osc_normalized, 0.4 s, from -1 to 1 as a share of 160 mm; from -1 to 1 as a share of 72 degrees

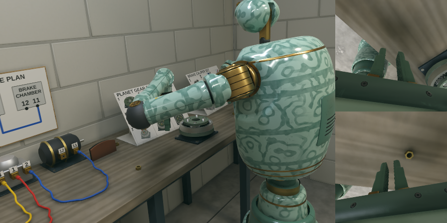R 503 -476 100, -1 -1 -100, 38 -93 0, 12. L 430 180 157, 1 -1 -100, 57 -82 1, 22. Base. Camera -350 1011 557, 65 -70 -28, -75 -66 -9

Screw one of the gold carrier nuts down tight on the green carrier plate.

[0.002, -0.274, -0.180, 0.004, 0.001, 0.121, 0.78, 0.000, 0.000, 0.000, 0.000, 0.000, 0.000, 0.60, 0.000, 0.000, 0.000]
